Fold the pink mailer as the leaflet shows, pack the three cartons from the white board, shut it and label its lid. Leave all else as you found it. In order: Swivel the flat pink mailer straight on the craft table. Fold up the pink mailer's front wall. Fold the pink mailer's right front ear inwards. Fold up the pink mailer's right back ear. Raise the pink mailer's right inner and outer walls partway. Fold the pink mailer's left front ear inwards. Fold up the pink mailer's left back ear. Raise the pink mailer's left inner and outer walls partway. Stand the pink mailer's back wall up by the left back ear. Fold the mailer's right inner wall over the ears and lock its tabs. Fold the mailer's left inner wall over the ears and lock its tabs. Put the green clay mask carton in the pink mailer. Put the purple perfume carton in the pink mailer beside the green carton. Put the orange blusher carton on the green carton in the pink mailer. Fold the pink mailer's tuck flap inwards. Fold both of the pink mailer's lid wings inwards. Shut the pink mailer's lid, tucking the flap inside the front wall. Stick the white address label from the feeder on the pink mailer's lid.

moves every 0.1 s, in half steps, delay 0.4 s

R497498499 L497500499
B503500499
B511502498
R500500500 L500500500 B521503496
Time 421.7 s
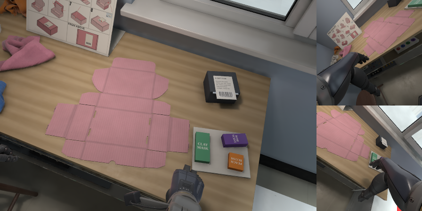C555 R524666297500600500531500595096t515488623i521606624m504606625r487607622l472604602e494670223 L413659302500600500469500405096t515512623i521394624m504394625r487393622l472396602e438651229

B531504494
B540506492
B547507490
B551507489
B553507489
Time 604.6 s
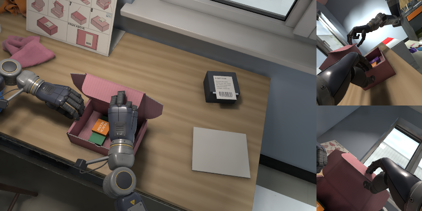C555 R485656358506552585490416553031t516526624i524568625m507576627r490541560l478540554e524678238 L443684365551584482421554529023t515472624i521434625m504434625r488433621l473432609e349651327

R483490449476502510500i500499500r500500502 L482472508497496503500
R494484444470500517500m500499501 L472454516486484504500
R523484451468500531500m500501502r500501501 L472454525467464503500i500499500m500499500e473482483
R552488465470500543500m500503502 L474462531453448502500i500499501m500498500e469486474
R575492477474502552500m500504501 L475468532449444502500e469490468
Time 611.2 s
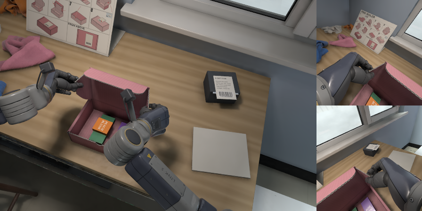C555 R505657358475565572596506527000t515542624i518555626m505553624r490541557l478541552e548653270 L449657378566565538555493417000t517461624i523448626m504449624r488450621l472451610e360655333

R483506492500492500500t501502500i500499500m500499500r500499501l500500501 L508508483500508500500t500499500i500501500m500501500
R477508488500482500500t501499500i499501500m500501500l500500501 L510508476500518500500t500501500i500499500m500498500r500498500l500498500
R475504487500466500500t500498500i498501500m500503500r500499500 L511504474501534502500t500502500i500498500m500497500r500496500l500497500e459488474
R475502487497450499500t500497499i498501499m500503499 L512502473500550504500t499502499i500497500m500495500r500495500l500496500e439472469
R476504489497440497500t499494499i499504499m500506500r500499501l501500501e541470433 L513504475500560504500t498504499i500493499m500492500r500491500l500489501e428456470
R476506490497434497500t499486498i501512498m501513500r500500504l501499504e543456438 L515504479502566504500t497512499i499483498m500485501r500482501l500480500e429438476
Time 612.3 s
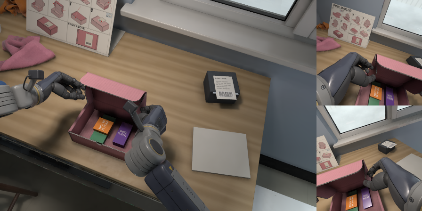C555 R498658353448567553574505567020t516530625i516566627m505564625r490541558l478541553e556648255 L452658370574567506512496401018t517471624i523436627m504440624r488441621l472439610e344646325

R542500467504476498500i504500501e523424447 L445500504504522498500t500498500i499502502e464442467
R554502473504476498500i502498501e518428455 L443500515502522499500i500505503e479488466
R559504490500476500500i500497502l501499501e504478474 L452502529500526500500i501509503e500538478
R553504508496468502500i497495502l501499501e491540504 L467506536497534499500i502510503e520560507
R543506514494460502500i496495502 L477508538496540500500i501508502
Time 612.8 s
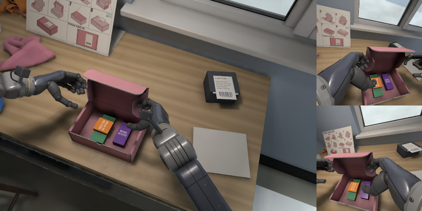C555 R498659349432567530542501591051t515516624i526585622m506577625r490540565l478541558e564633244 L449659367571567479472499404053t515485624i520410620m504423625r488422621l473421609e333626322

R539508516495458504500i497495501 L480506539494540502500i501505501
R532506523497458503500 L489506541494540502500
R511508552499458503500 L525510548497542499500
R493514581501458502500 L558514556501544497500e602494607
R489514572502466499500 L556512546502534499500
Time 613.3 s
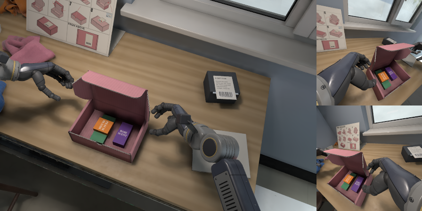C555 R512661347426567510515503599048t515516624i526580625m506577625r490540566l479539559e564632240 L437661375563566459447498415047t515484624i521420625m504423625r488422621l473420609e334633320

R494506533502484499500 L527504523
L503498501500502500500
hold
L498498494
hold
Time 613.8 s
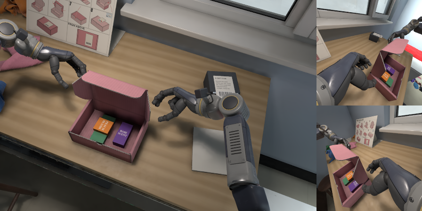C555 R515664362427565480477504597046t515516624i524577625m506577625r490540566l479539559e559634269 L445664387543565437419497441046t515484624i521423625m504423625r488422621l473420609e354633342

hold
R501502502
hold
hold
hold
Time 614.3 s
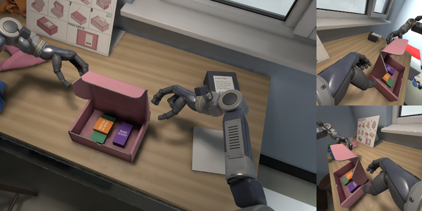C555 R515664362427565480476503597046t515516624i524577625m506577625r490540566l479539559e558634270 L445663388542565437419497442046t515484624i521423625m504423625r488422621l473420609e355633343

hold
R481498512 L527500497500504500500
R464498524498502501500e491492530 L551500493498508501500
R461500521498504501500 L549500488498504501500
R467500510500506500500 L533498486500496500500
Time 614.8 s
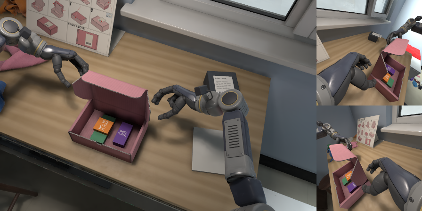C555 R515664362427565480476503597046t515516624i524577625m506577625r490540566l479539559e558634270 L445664388542565437419496442046t515484624i521423625m504423625r488422621l473420609e355633343

R472498496502508499500 L520496481502488499500
R478496490504508498500 L510496476506484498500
R476496484511504495500 L507498471512490497500e472506479
R472498481521496493500 L509498466519500494500e477506482
R473502477528486490500t502501500 L509502464528512488500
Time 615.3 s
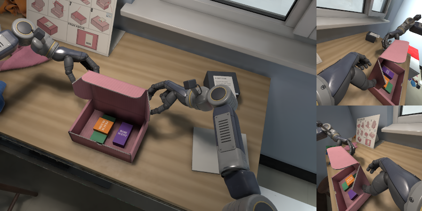C555 R507664367426565481479504598046t515516624i524577625m506577625r490540566l479539559e557634273 L454664386541564435418495443046t515484624i521423625m504423625r488422621l473420609e360633346

R475506472534480488500 L505506461533520486500
R479512466541484489500e493544457 L495512458540516481500t502500501
R483516460549492492500e486560436 L486516456542508476500
R486520456550494494500t502501500 L482520458543506473500
R487524460550492494500i499499500 L485524461540508472500e498578423
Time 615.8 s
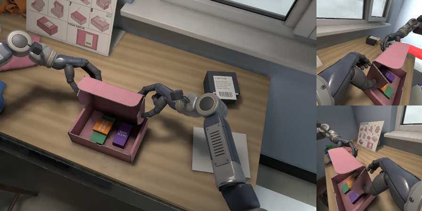C555 R501664363430571490477491597046t514516624i524577625m506577625r490540566l479539559e558638267 L457664379547571447420509441046t514484624i521423625m504423625r488422621l473420609e354637340

R489530468547490493500 L489528468539510475500t501498500e511572428
R491532473543488493500 L489530474538512477500e521562437
R493528479536488493500 L492528482532510482500t501498499i500502500e523548451
R497522484527492493500t499500500i500498500 L493524488524506485500e520536461
R501514491516496496500i500497500 L488522497511496480500t500498499i499502500e525540450
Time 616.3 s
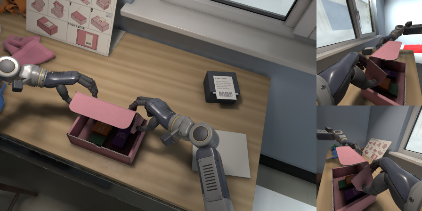C555 R497669354436575516465453581047t516516624i524579625m506577625r490540566l479539559e552655251 L455669369559575471421546460047t515485625i521422625m504423625r488422621l473420609e349655322

R500508496507498497500 L484520503500486474500t499498500e532544438
L490510502497488482500i499503500e524528459
Ri500496500 L498506501498496494500
Lt497503500i500502500
Ri500495500 Lt497504500
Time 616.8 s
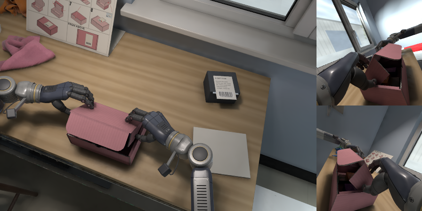C555 R495675350438571533456434561047t516516624i524579626m506577625r490540566l479539559e541667243 L452676366572568487431569478046t516484624i521422625m504423625r488422621l473420609e355669307

R500496496499502498500t499496501i500500499m500505500 Lt496505500
R502472475493508490500t499492501i500503500m500507500 Lt495506501i501501500
R505446456486516482500t500492501i500505500 Lt495507501
R499430457482522477500t501496500i500505500e568426465
R487426471480526474500t501499499e586396492 Lt494508500
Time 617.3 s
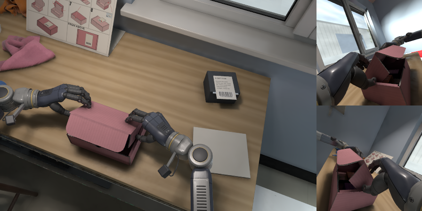C555 R495676350439571534456434560047t515516624i524579626m506577625r490540566l479539559e541667243 L451676366578562489438574474041t517480624i520423626m504423625r488422621l473420609e358672301

R477430477479526472500t500501499e571402524 Lt494509500i500501499
R465448484479526472500e539440557
R458468494479530470500e516468593 Lt494510500
R448490505476532469500e504464633
R435510515476534469500e484450667 Lt493511500i501501500
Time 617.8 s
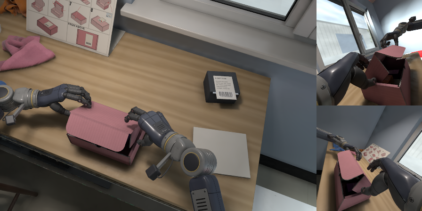C555 R496662342458585532456450575061t515508625i524584625m506584625r490540566l479539559e554652236 L451676366578562489438574473042t517480624i521423626m504423625r488422621l473420609e358672301

R427522522478534468500e455442684
R428526524477534466500 Lt493511500
R436532518489530468500 Lt493512500
R454544504519516472500 Lt492512500i500501501
R473548492539504479500e468514527 Lt492513500
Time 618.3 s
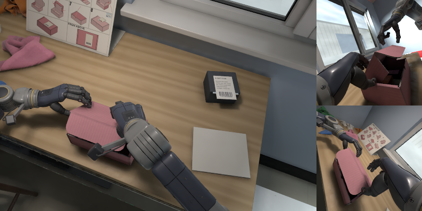C555 R484657340493598519469480593060t515509624i524584625m506584625r490540566l479539559e558638266 L451676366578562489438574473043t516481624i521423625m504423625r488422621l473420609e358672301

R489538494538500488500e490512507 Lt492514500
R500528504527498493500t501501500 Lt492514500i499500500
R505524517 Lt493514500
R509522522t502502500 Lt493515500i500499500
R509518520494500502500
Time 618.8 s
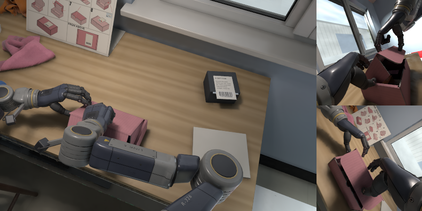C555 R471666344522595523486480597061t514508624i523585625m506584625r490540566l479539559e541631296 L451676366578561489438574473043t516481624i522423626m504423625r488422621l473420609e358672301

R508516514
R505516507500500500500i500499501 L499508503t493516499
R502516499505500496500t500504501i500498501
R499516494508500494500 Lt493517499
R498516490509498496500i501500500
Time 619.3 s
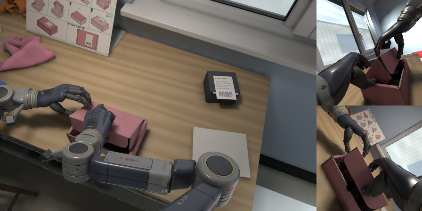C555 R472671348525591533485470594062t515508624i524585625m506584625r490540566l479539559e542633296 L451676366578561489438574473043t515482625i521423626m504423625r488422621l473420609e358672301

R496516486507498497500t499506500i500498500m500497500 Lt494517499
R496514486504500498500t500508499i500496499m500496499r500500498l500500498 Lt494518499
Rt500506499i500494500
Ri501494500r500500497l500500497
Lt493518499
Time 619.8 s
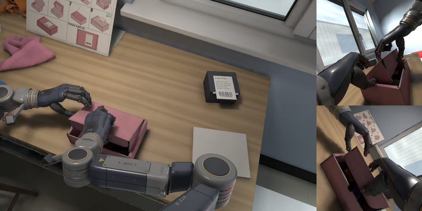C555 R472674348527588539484464592062t516509625i523587626m506584625r490540566l479539559e541635295 L451676366578561489438574474044t515482624i521423626m504423625r488422621l473420609e358672301

Rr500501498l500501498
R498500494m500499500r500501498l501501498
R495486489499500498500t500502500i501495500m500500501r500501497 Lt493518499
R496476491497500499500t500501500i501496500m500501500l500500499e497488508
R501478502490500502500t499500500i500497500r500500499
